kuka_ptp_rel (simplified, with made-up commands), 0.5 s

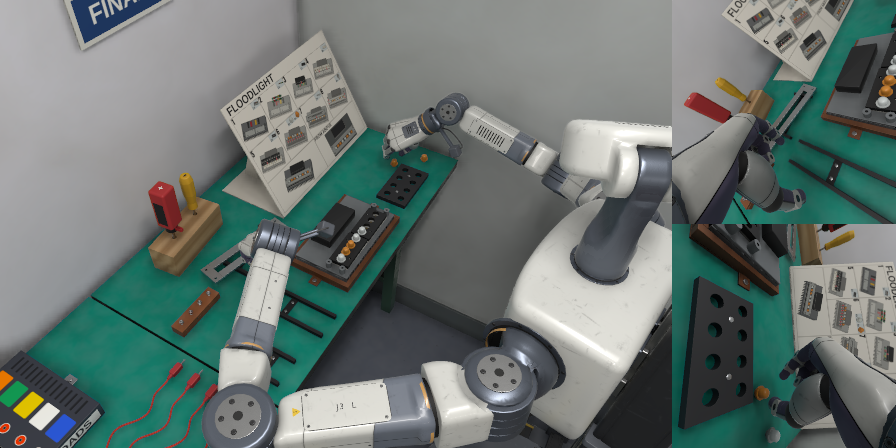R joints 41 47 -27 77 71 -59 -65, 675 -391 51, 42 -23 -88, 49 87 1, 15, tips 15 26 124, 15 68 125, 7 44 74, -10 40 66, -21 39 60. L joints 85 52 -85 108 67 -61 36, 579 167 142, 0 0 -100, -91 42 0, 44, tips 15 -6 124, 15 -87 125, 6 -43 75, -10 -40 66, -21 -39 59. Torso joints 619. Base. Camera -15 653 1068, 45 -52 -72, -75 -66 0

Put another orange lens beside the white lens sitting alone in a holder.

R: PTP_REL {A1 0.31, A2 -0.25, A3 -0.01, A4 -1.59, A5 0.74, A6 0.16, A7 -2.77}
R: GRIP(14.0)
L: PTP_REL {A1 0.01, A2 -0.06, A3 -0.01, A4 -0.01, A5 -0.02, A6 -0.04, A7 0.04}
L: GRIP(44.0)
